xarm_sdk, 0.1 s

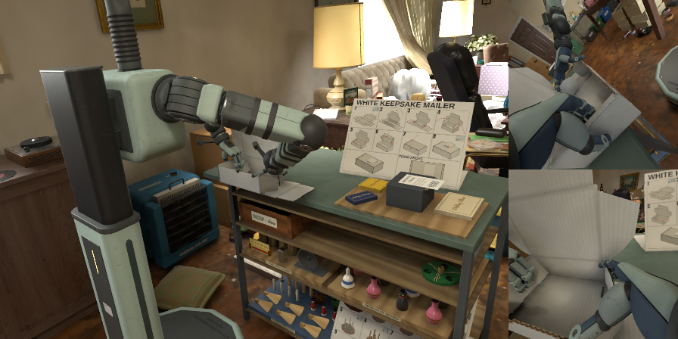R 478 -75 778, 6 79 -61, 99 -14 -9, 81, tips 13 -31 89, 24 107 92, 1 114 89, -12 106 91. L 483 111 757, 0 -2 -100, -1 100 -2, 33, tips 13 -17 104, 17 -60 105, 3 -63 105, -11 -60 102. Base. Camera -503 -949 1283, 68 65 -35, 66 -74 -9
right.set_servo_cartesian([478.1, -74.9, 777.5, -171.9, -51.8, 75.6])
right.set_gripper_position(850)
right.move_thumb(13.1, -31.2, 89.1)
right.move_index(23.6, 107.1, 91.9)
right.move_middle(0.7, 113.7, 89.3)
right.move_ring(-11.6, 106.4, 90.8)
left.set_servo_cartesian([483.2, 110.6, 757.1, -178.9, 0.2, -179.6])
left.set_gripper_position(343)
left.move_thumb(12.7, -16.7, 104.1)
left.move_index(17.1, -60.5, 105.1)
left.move_middle(3.4, -63.3, 104.9)
left.move_ring(-10.7, -60.0, 102.5)
base.move(0.0, 0.0, 0.0)

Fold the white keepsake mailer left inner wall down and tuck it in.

right.set_servo_cartesian([474.3, -75.8, 765.9, -171.5, -51.5, 75.6])
right.move_thumb(-0.1, -24.6, 92.8)
right.move_index(20.5, 119.9, 79.6)
right.move_middle(2.2, 84.3, 98.3)
right.move_ring(-9.5, 99.6, 94.4)
left.set_servo_cartesian([482.6, 112.0, 744.4, -180.6, 0.1, -179.5])
left.set_gripper_position(150)
left.move_thumb(12.8, -23.6, 103.1)
left.move_index(17.1, -55.6, 104.1)
left.move_middle(3.4, -60.3, 104.9)
left.move_ring(-10.7, -57.4, 101.5)
